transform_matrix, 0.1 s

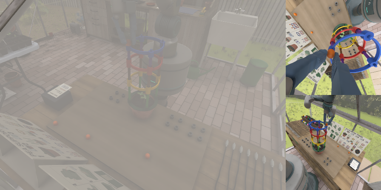R 453 123 1264, 11 24 -96, -85 53 3, 19. Base. Camera 885 570 1533, -57 -49 -66, -68 73 4
matrix: -0.516 -0.849 0.112 0.453 -0.816 0.527 0.238 0.123 -0.261 0.031 -0.965 1.264; gripper: 0.019
base: 0.000 0.000 0.000

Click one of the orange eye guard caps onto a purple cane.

matrix: -0.517 -0.849 0.111 0.454 -0.815 0.528 0.241 0.122 -0.263 0.034 -0.964 1.268; gripper: 0.000
